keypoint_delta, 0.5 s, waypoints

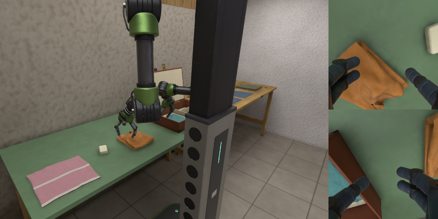R 9 531 1279, -21 96 18, -83 -7 -56, 42, tips 0 -30 146, 12 29 147, -12 29 147. L -222 562 1067, -7 100 6, -100 -7 5, 69, tips 0 43 145, 12 -43 146, -12 -44 147. Base. Camera 665, 1 35 94, 100 -2 0

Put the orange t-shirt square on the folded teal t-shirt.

R486502496495499511525511468t500500500i500500500m500500500 L503499497515503512495500480t500497500i500504500m500504500 B500500500
